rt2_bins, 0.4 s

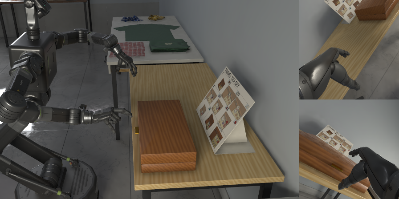R 461 -358 112, 74 0 -67, 67 0 74, 96, tips 15 -12 123, 24 105 125, 6 106 126, -10 40 66, -21 39 59. L 481 234 123, 0 0 -100, -90 43 0, 96, tips 15 12 123, 24 -106 124, 7 -106 125, -10 -40 66, -21 -39 60. Base. Camera 516 -1621 870, 5 89 -45, 100 -7 -1

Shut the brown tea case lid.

1 128 128 128 128 128 128 0 128 128 128 128 128 128 128 128 128 128 128 128 128 128 128 128 128 128 128 128 128 0 128 128 128 128 128 128 128 128 128 128 128 128 128 128 128 128 128 128
